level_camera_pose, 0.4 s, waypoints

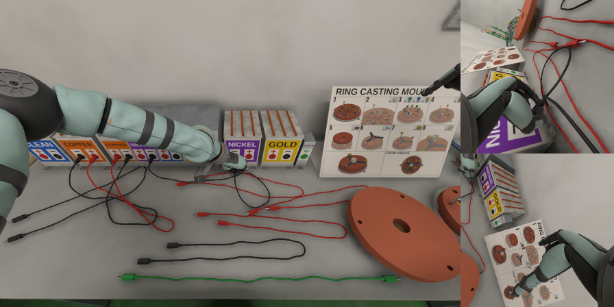R 409 166 287, 27 96 11, -36 0 93, 61, tips 13 -11 103, 13 89 104, 5 37 63. L 17 461 368, -1 94 35, -100 0 -1, 2, tips 14 -27 90, 16 -45 93, 6 -38 52. Base. Head 0 34. Camera 508, 0 72 70, 100 0 0
R602541322527596511464500593061t500500500i500500500m500500500 L504615342499594535400500499002t500500500i500500500m500500500 B500500500 E500500

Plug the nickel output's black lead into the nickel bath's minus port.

R602541322527596511464500593060m500500501 L504616348500595531400500498000t505474481i507525475
